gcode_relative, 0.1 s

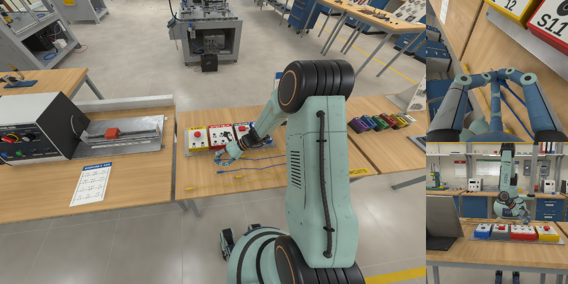R 401 125 51, -3 74 -67, 4 -67 -74, 6, tips 0 -9 142, 11 2 144, -12 3 144. Base. Camera 45 200 715, 58 -8 -81, -14 -99 0

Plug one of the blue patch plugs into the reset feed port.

G91 G1 X1.3 Y-0.2 Z1.7 A-0.5 B0.1 C-0.5 S0.1
